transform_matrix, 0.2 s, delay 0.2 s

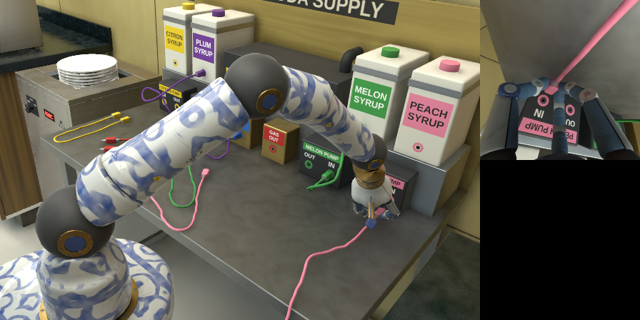R 692 -213 41, 52 4 -85, 1 100 4, 9, tips 0 -27 145, 4 1 146, -6 1 147. Base. Camera -177 -522 648, 66 57 -49, 67 -74 4
matrix: -0.855 0.006 0.519 0.692 0.028 0.999 0.035 -0.213 -0.518 0.045 -0.854 0.041; gripper: 0.009; thumb: 0.000 -0.027 0.145; index: 0.004 0.001 0.146; middle: -0.006 0.001 0.147
base: 0.000 0.000 0.000

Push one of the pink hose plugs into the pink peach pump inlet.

matrix: -0.872 0.008 0.490 0.711 0.027 0.999 0.033 -0.209 -0.490 0.042 -0.871 0.053; gripper: 0.023; thumb: 0.000 -0.009 0.138; index: -0.021 -0.012 0.126; middle: 0.021 -0.013 0.126
